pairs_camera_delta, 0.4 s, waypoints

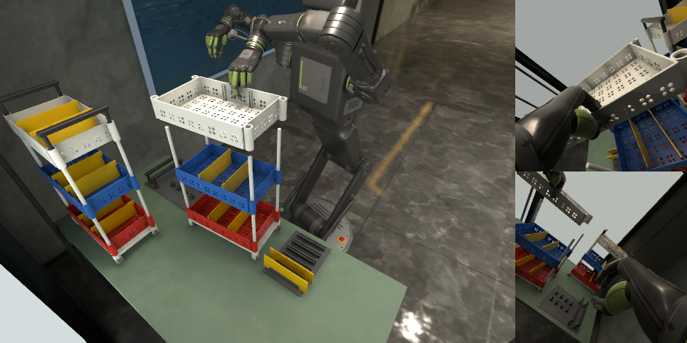R -186 -526 1279, -17 93 33, -46 22 -86, 25, tips 15 27 124, 24 66 125, 6 67 125, -10 40 66, -22 39 60. L -64 -246 895, -10 90 43, 46 -34 82, 0, tips 15 -38 123, 24 -49 125, 6 -51 124, -10 -43 56, -22 -42 51. Base. Camera 1002, -2 -76 -64

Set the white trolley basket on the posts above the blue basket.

R: position x=+0 y=+0 z=+0 rotation rx=+0.0 ry=-0.1 rz=+0.1 grip=+1 thumb thumb_x=+0 thumb_y=-1 thumb_z=+1 ring ring_x=+0 ring_y=+1 ring_z=-1 little little_x=+1 little_y=+0 little_z=-2 | L: position x=-7 y=-3 z=+62 rotation rx=+0.1 ry=-0.9 rz=-0.4 thumb thumb_x=+10 thumb_y=-49 thumb_z=-38 index index_x=-9 index_y=+26 index_z=-15 middle middle_x=-2 middle_y=+25 middle_z=-19 ring ring_x=+0 ring_y=+0 ring_z=+0 little little_x=+1 little_y=+1 little_z=+1 | base forward=+0 left=+0 turn_left=-0.1
